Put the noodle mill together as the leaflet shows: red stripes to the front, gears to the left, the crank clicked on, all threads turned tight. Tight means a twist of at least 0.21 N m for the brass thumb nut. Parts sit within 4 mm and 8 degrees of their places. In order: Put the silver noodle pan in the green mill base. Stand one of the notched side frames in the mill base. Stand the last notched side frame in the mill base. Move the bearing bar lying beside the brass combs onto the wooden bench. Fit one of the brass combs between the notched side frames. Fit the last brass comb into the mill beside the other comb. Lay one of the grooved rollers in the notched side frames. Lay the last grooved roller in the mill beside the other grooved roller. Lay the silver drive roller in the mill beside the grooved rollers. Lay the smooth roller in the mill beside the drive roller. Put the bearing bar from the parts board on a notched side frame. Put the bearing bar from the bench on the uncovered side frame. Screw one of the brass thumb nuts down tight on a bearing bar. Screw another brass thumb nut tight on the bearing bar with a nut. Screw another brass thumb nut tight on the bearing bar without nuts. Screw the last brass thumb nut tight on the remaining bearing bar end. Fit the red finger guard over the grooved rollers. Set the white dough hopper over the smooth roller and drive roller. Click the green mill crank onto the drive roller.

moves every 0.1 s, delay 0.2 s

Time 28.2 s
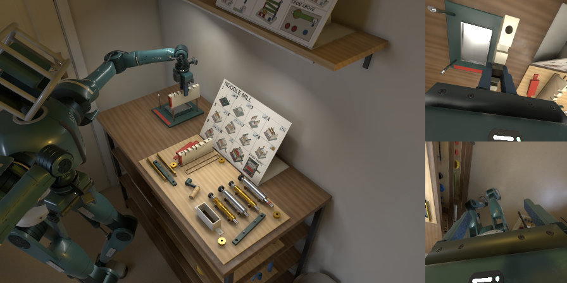C541 R410688385500600500461500408110e368660328 L462727599500600500561500421018e387679591

hold
hold
hold
L500497499
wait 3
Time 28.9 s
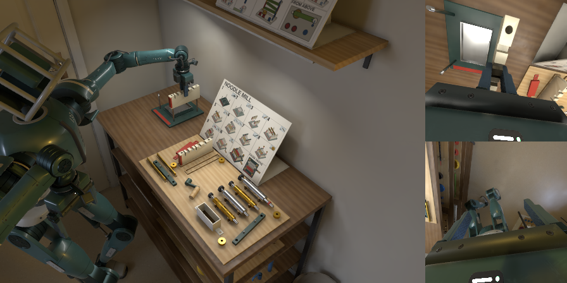C541 R410688385500600500461500408110e368660328 L462727600500600500561500421018e387679591

L499503500
L499509500
L500516500
L500520500
L500522500
